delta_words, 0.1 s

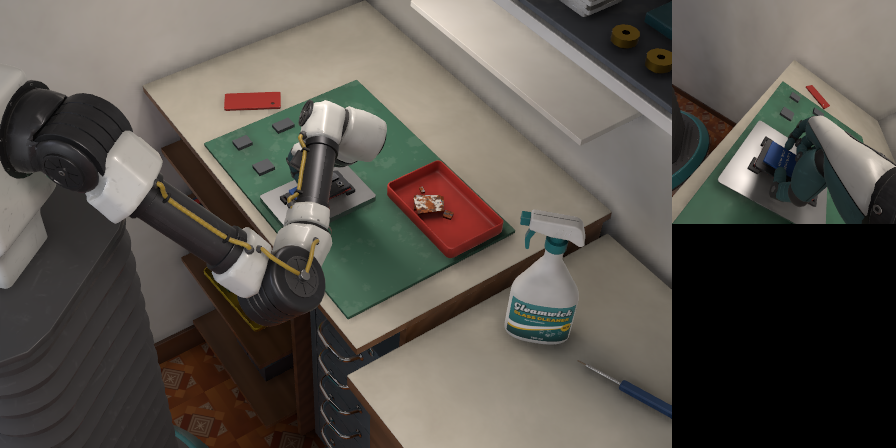R -62 1241 1243, -10 99 -6, -57 -1 82, 18, tips 17 24 107, 17 68 108, 6 45 63, -10 43 56, -22 42 51. Base. Camera 2172, -1 73 68, 100 1 0

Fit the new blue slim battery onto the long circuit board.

R down 2 tipnear 1 tipleft 1 close 15t500507498i501492497m500500500r500500500l501499501 B500500500
